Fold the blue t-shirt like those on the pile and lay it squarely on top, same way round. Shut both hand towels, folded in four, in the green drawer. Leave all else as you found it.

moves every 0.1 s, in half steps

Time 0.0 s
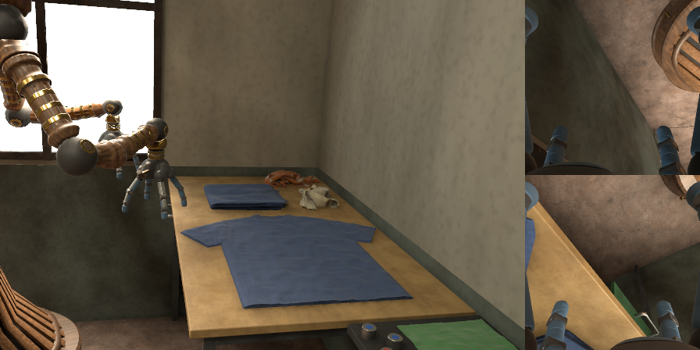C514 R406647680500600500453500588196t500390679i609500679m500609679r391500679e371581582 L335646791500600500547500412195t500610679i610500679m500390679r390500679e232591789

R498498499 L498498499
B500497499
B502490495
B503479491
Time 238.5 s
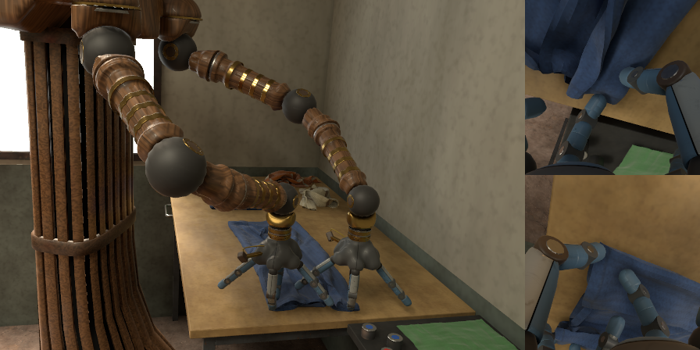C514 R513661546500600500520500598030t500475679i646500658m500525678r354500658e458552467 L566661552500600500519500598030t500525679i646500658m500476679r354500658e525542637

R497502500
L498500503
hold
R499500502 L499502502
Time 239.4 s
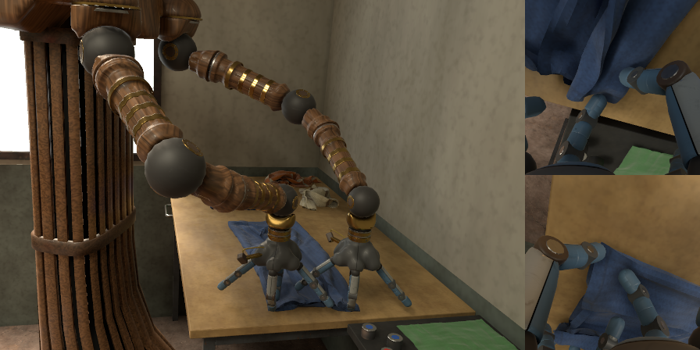C514 R513661546500600500520500598029t500475679i646500658m500524678r354500658e457553467 L566661552500600500519500598029t500525679i646500658m500476679r354500658e524542636

R499500502 Lt500499500
Rm500502501 Lm500498501
Rm500502501
Rt500501500m500501501 Lt500499500m500499501
R499502502t500505500m500496501 L498500503t500495500m500504500
R499502504m500496500 L498502506m500505500
R498502506t500505500m500495500 L499502509t500495500m500505500
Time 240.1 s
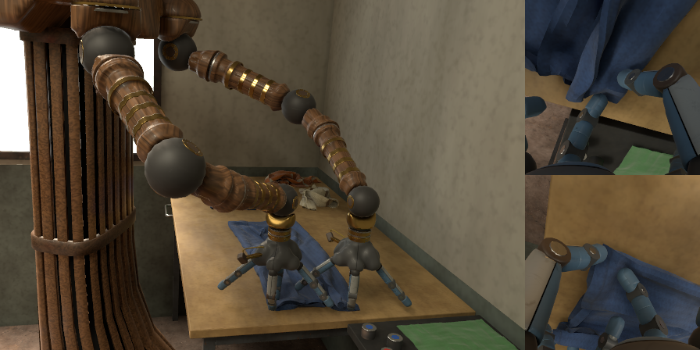C514 R513661547500600501520499598023t500479679i646500658m500521679r354500658e457553467 L566661553500600500519500598023t500521679i646500658m500478679r354500658e524543637

R498502506t500505500m500495500 L499500509t500494500m500505500
R500502507t500505500 L500500507t500495500m500505500
Rt500505500m500496501 L500502507t500494500m500505500
R499504504t500506500m500496501 L499502509t500494500m500505500
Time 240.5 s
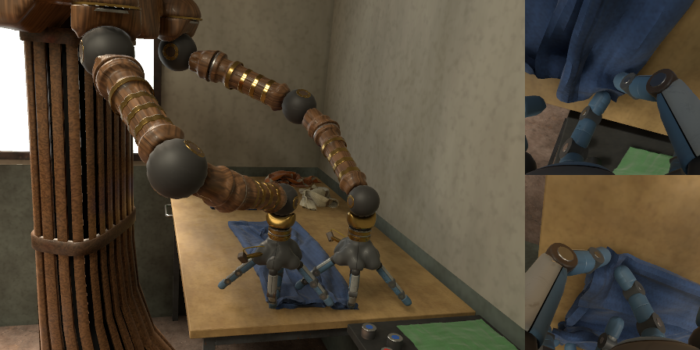C514 R513661548500600500520499598012t500484679i646500658m500516678r354500658e458553467 L566661554500600500519500598012t500515679i646500658m500484679r354500658e525542638

R498504506t500506499m500496500 L497502508t500494500m500505500
R500504507t500506499m500501500 L497502508t500494499m500505500
R500504507t500506499 L499504509t500493499m500506500
Rt500506500 Lt500493499m500506499
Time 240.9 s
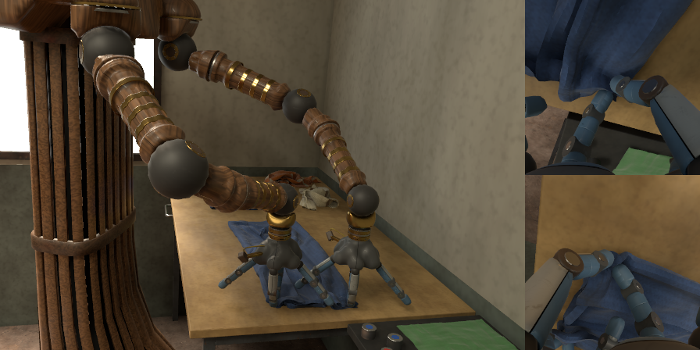C514 R513662549500600500520500598004t500489680i646500658m500513678r354500658e459554468 L566661555500600500519500598002t500510680i646500658m500488680r354500658e525542639

Rt500502499m500501501 Lt500495499m500503498
Rt500504497i499500501m500495498r502500502 L498504506t500492496i498500502m500510495r502500501
Rt500508494i495500504m500489495r507500506 Lt500488493i493500506m500516491r505500505
Rt500510494i492500507m500487493 Lt500487492i492500506m500519490r508500507
